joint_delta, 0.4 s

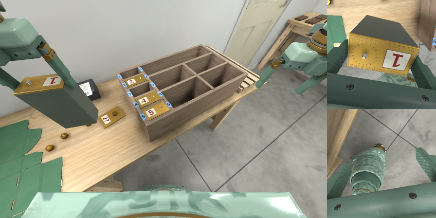R joints 108 72 -84 111 -127 129 6, 427 -372 283, 0 1 -100, -21 -98 -1, 110. L joints 146 64 -110 125 161 -120 113, 356 277 356, 0 0 -100, 21 -98 0, 98. Torso joints 306. Base. Head 0 54. Camera 151 0 546, 58 0 -81, 0 -100 0

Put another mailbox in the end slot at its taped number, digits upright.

R500502500501500499499500 L503498500500503499502490 B546505545
